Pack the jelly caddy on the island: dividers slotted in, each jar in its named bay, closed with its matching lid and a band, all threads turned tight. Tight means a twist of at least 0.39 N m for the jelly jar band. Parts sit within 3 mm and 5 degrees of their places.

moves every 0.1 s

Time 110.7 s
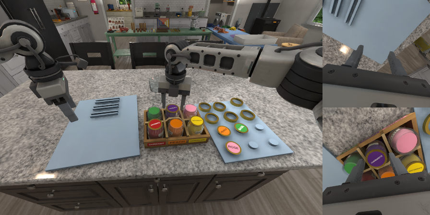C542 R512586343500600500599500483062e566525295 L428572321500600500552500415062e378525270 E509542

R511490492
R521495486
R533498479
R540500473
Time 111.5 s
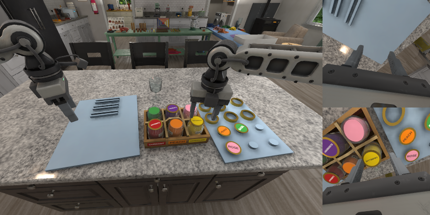C542 R539582325500600501599500483065e598523282 L428572321500600500552500415062e378525270 E509542

R543508471e538500468
R541514472
R539520474
R534523477
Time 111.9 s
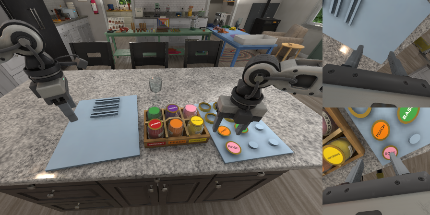C542 R557588312500600500599500483065e613525267 L428572321500600500552500415062e378525270 E509542

R525520483
R515513490
R507506496
hold
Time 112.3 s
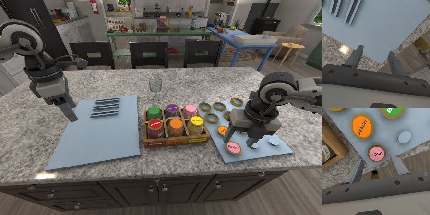C542 R564594307500600500599500483065e618528260 L428572321500600500552500415062e378525270 E509542

hold
R500500500
R500501500
R500508500
R500515500
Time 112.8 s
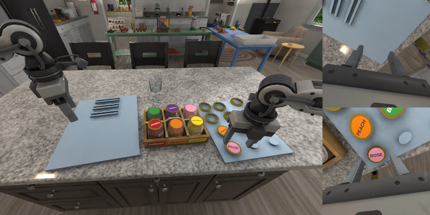C542 R565596307500600500599500483065e618528260 L428572321500600500552500415062e378525270 E509542

R500518500
R500517500
R500510500
hold
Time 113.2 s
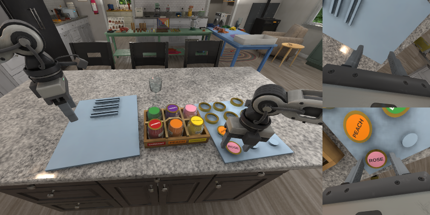C542 R565602307500600500599500483065e618531261 L428572321500600500552500415062e378525270 E509542

R500500500
R500500500500500500482
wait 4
R500500500500500500494
hold
hold
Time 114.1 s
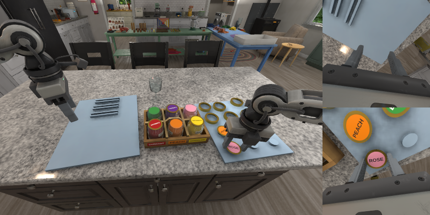C542 R565602307500600500599500483052e618531261 L428572321500600500552500415062e378525270 E509542

R500493500
R498485502
R492477510
R484474518e487486518
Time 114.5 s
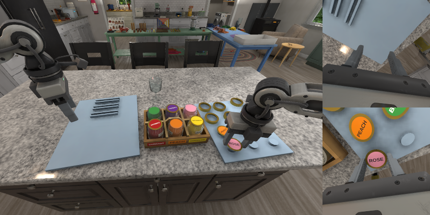C542 R563596309500600500599500483052e617529262 L428572321500600500552500415062e378525271 E509542

R478471525
R474471529
R471476533
R468482535
